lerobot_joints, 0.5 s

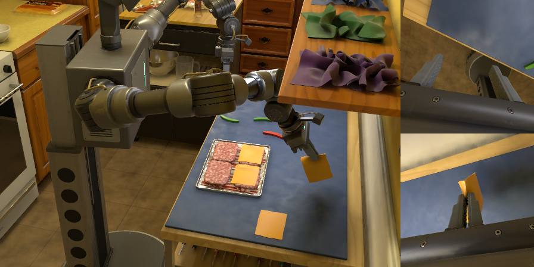R joints 114 26 -116 93 -55 -9 -14, 691 -186 122, 57 9 -82, -10 -98 -18, 5. L joints 138 59 -128 128 -79 21 -23, 400 399 114, 0 0 -100, 8 -100 0, 80. Torso joints 661. Base. Camera 461 -1434 916, -8 86 -51, 100 10 1
{"right_j1.pos": 114.3, "right_j2.pos": 25.7, "right_j3.pos": -116.0, "right_j4.pos": 93.2, "right_j5.pos": -54.8, "right_j6.pos": -9.0, "right_j7.pos": -13.5, "right_grip.pos": 5, "left_j1.pos": 137.5, "left_j2.pos": 58.6, "left_j3.pos": -128.3, "left_j4.pos": 127.5, "left_j5.pos": -79.1, "left_j6.pos": 20.6, "left_j7.pos": -22.5, "left_grip.pos": 73, "t1.pos": 661.2, "forward.pos": 0.0, "left.pos": 0.0, "turn_left.pos": 0.0}

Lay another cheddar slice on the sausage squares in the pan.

{"right_j1.pos": 120.4, "right_j2.pos": 22.2, "right_j3.pos": -112.7, "right_j4.pos": 110.8, "right_j5.pos": -66.0, "right_j6.pos": -3.6, "right_j7.pos": 6.0, "right_grip.pos": 6, "left_j1.pos": 137.5, "left_j2.pos": 58.6, "left_j3.pos": -128.3, "left_j4.pos": 127.6, "left_j5.pos": -79.0, "left_j6.pos": 20.5, "left_j7.pos": -22.5, "left_grip.pos": 73, "t1.pos": 661.9, "forward.pos": 0.0, "left.pos": 0.0, "turn_left.pos": 0.0}
